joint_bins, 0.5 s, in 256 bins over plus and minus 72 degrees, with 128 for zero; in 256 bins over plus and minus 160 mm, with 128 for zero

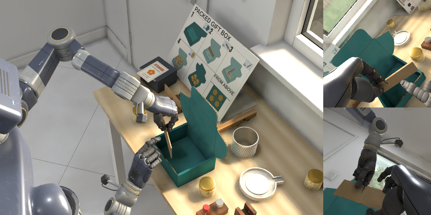R joints 65 28 -125 96 -119 -62 128, 469 -19 977, 97 26 0, -1 3 100, 45, tips 14 5 121, 15 88 122, 6 44 74, -10 40 67, -21 39 60. L joints 28 98 -87 98 66 -69 56, 527 30 998, 3 2 -100, -95 33 -2, 0, tips 15 -37 125, 25 -52 126, 6 -52 125, -10 -41 62, -22 -39 56. Torso joints 538. Base. Camera 60 -774 2104, 33 59 -74, 86 -50 -1

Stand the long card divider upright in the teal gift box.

160 150 115 165 177 162 99 122 128 128 128 128 128 128 128 128 128 128 128 128 128 128 128 119 119 116 114 114 129 148 0 127 129 128 128 128 128 128 127 128 128 128 128 128 128 128 128 128 128 128
